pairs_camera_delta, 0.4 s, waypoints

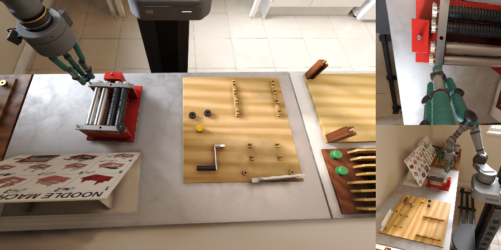R -342 -161 589, -1 37 93, 71 65 -26, 24. Base. Camera 632, 2 -38 -93

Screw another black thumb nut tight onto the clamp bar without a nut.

position x=+1 y=+1 z=+2 rotation rx=-0.5 ry=-0.4 rz=+0.2 grip=-6 | base forward=+0 left=+0 turn_left=+0.0
